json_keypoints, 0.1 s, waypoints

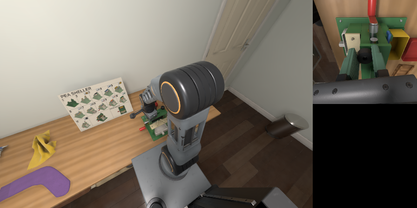R 345 5 172, 0 0 -100, 98 18 0, 27. Base. Camera 7 133 756, 56 -29 -78, -46 -89 0
{"arm": {"points": [345.1, 4.8, 291.6, 321.9, 0.7, 171.7, 367.7, 9.3, 171.6]}, "base": [0.0, 0.0, 0.000]}

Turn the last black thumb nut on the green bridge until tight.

{"arm": {"points": [345.9, 2.7, 292.5, 337.0, 4.9, 172.4, 356.2, -0.4, 172.6]}, "base": [0.1, 0.0, -0.001]}
